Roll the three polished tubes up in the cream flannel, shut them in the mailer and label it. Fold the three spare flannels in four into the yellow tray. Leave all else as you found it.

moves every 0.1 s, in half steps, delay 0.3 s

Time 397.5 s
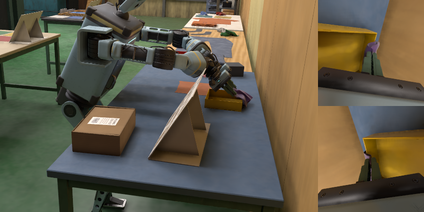C520 R603650708573567487434574516005e508594663 L608648730572567482565426484002e536596808

R476520502502500512500 L474524503504500511500e500498500
R476518502502500512500 L474522503502500510500
R478516502502500510500 L475522507502500510500
R480516504504500509500 L476520504502500512500
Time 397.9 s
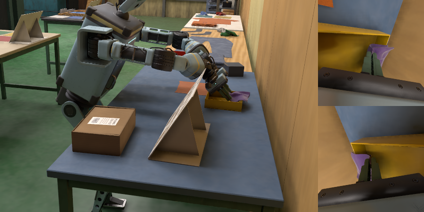C520 R598655708568572487430569517005e507595662 L602654731567572484570431483002e536597809

R478516502504500511500 L476520502504500511500
R478512502502500512500 L476518502504500509500
R480510504502500510500 L476514504502500512500
R480508504502500512500 L477512506502500512500
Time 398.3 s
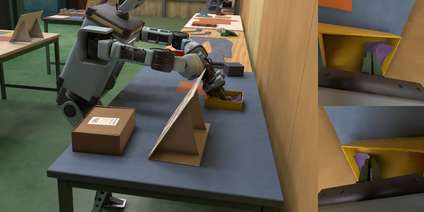C520 R592660709561578489424562519005e507596660 L596659732560579485576438481002e536598810

R478508504503500514500 L476512504504500511500
R478506504503500514500 L476510504505500513500
R478504504504500511500e500492498 L476506504503500514500
R486502503503500507500 L484504503
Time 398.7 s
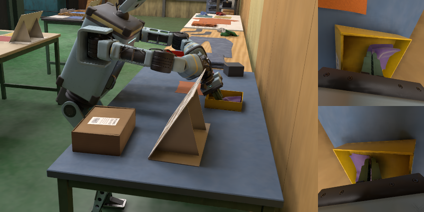C520 R588662709554584490419555520005e506596660 L591662733553584487581445480002e536599810

L496502501
hold
hold
hold
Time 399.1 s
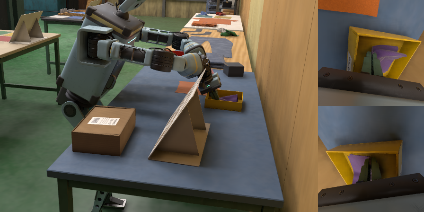C520 R584662710548587493415548521005e506595659 L587663733547587488585451479002e536599811

hold
R504498499500500500510 L504500499500500502513
R506496499500500500513 L506498499500500500516
R502494500 L502492500
R494490501 L496488501
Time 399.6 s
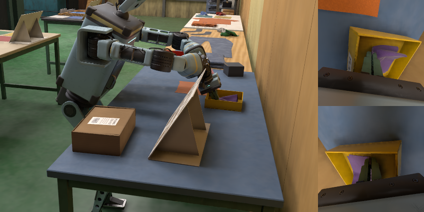C520 R584662710548588492415548521013e506595659 L587663733547588488585452479006e536599811

R486484503 L490486502
R480482504500500500504 L487484505500500500504
R478480504 L483480505
R476478504 L481476506
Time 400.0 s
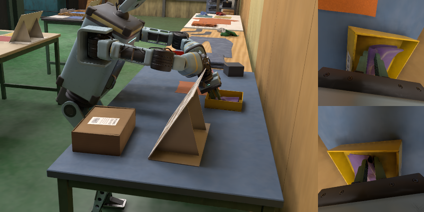C520 R583660710548588493415548521018e506594659 L587661733547587488585451479018e536598811

R474474505 L482472503e503478507
R476470504500500500507 L485470505502500502507
R478464502501500504500 L485466509503500506500
R482462501502500510505 L490460512502500510505
